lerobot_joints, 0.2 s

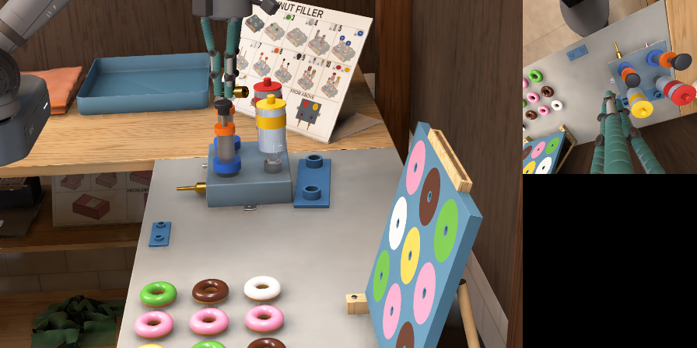R joints 66 -95 43 57 -35 103 157, 510 51 247, -5 -9 -99, -34 94 -7, 14. Torso joints 801. Camera 553 -1496 764, 1 91 -41, 100 -3 -4
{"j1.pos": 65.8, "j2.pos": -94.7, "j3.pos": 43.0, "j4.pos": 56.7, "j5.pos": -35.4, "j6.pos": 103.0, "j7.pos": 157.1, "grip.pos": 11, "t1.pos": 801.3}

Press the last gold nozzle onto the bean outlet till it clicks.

{"j1.pos": 59.4, "j2.pos": -95.8, "j3.pos": 42.3, "j4.pos": 58.7, "j5.pos": -38.3, "j6.pos": 106.7, "j7.pos": 154.3, "grip.pos": 0, "t1.pos": 801.3}
